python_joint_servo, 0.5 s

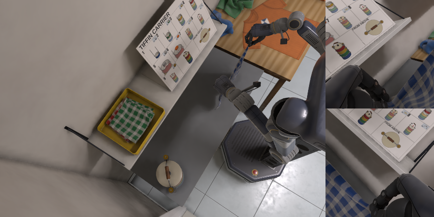R joints -45 -28 62 130 51 -66 -22, 372 -221 338, 22 17 -96, 90 33 27, 0, tips 17 41 125, 25 46 124, 8 53 125, -10 43 56, -22 42 51. L joints 4 -14 -17 132 12 -68 -8, 372 63 339, 19 -23 -96, -90 36 -26, 0, tips 14 -40 125, 24 -50 126, 6 -52 126, -10 -43 56, -22 -41 51. Torso joints 810. Base. Camera 205 588 1484, 29 -21 -93, -82 -56 -13
right.servo_j([-0.784, -0.497, 1.085, 2.271, 0.891, -1.153, -0.384])
right.gripper.move(0.000)
right.move_thumb(0.017, 0.041, 0.125)
right.move_index(0.025, 0.046, 0.124)
right.move_middle(0.008, 0.053, 0.125)
right.move_ring(-0.010, 0.043, 0.056)
right.move_little(-0.022, 0.042, 0.051)
left.servo_j([0.061, -0.249, -0.295, 2.310, 0.205, -1.194, -0.147])
left.gripper.move(0.000)
left.move_thumb(0.014, -0.040, 0.125)
left.move_index(0.024, -0.050, 0.126)
left.move_middle(0.006, -0.052, 0.126)
left.move_ring(-0.010, -0.043, 0.056)
left.move_little(-0.022, -0.041, 0.051)
torso.move(0.810)
base.move(0.000, 0.000, 0.000)

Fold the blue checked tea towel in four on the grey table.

right.servo_j([-0.764, -0.532, 1.071, 2.287, 0.916, -1.160, -0.394])
right.move_thumb(0.017, 0.064, 0.115)
right.move_index(0.020, 0.037, 0.120)
right.move_middle(0.006, 0.041, 0.119)
right.move_ring(-0.011, 0.043, 0.056)
left.servo_j([0.055, -0.279, -0.291, 2.332, 0.212, -1.206, -0.166])
left.move_thumb(0.017, -0.066, 0.115)
left.move_index(0.020, -0.039, 0.121)
left.move_middle(0.005, -0.039, 0.119)
left.move_ring(-0.010, -0.042, 0.056)
left.move_little(-0.021, -0.041, 0.051)
